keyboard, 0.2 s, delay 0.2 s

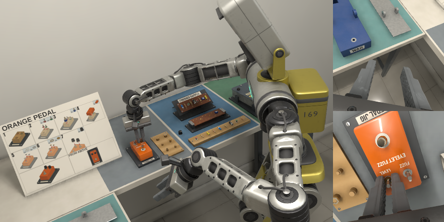R -239 923 1260, 0 100 1, -96 0 -30, 11. L -135 820 830, -72 68 14, 19 0 98, 39. Base. Camera 982, -7 53 84, 99 14 0

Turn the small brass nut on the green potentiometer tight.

R> e23 x3
